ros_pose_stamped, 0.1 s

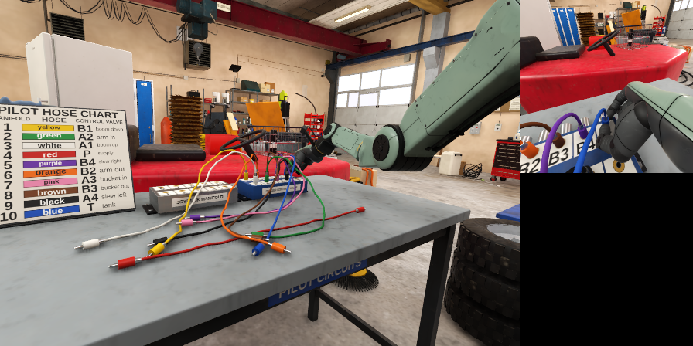R 811 -359 912, 45 43 -78, 70 -72 1, 2, tips 24 40 128, 24 69 131, 8 54 75, -14 52 67. Camera 133 435 1100, 71 -68 -18, -69 -73 4
pose: {position: {x: 0.8106, y: -0.3593, z: 0.9123}, orientation: {x: -0.875, y: -0.355, z: -0.308, w: 0.121}}
gripper: {position: 0.0023}
thumb: {thumb_x: 0.0241, thumb_y: 0.0401, thumb_z: 0.1284}
index: {index_x: 0.0244, index_y: 0.0692, index_z: 0.1306}
middle: {middle_x: 0.0081, middle_y: 0.0538, middle_z: 0.0754}
ring: {ring_x: -0.0136, ring_y: 0.0520, ring_z: 0.0673}

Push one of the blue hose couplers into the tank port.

pose: {position: {x: 0.8119, y: -0.3575, z: 0.8972}, orientation: {x: -0.876, y: -0.354, z: -0.303, w: 0.125}}
gripper: {position: 0.0000}
thumb: {thumb_x: 0.0257, thumb_y: 0.0636, thumb_z: 0.1158}
index: {index_x: 0.0287, index_y: 0.0475, index_z: 0.1170}
middle: {middle_x: 0.0082, middle_y: 0.0542, middle_z: 0.0749}
ring: {ring_x: -0.0135, ring_y: 0.0520, ring_z: 0.0667}
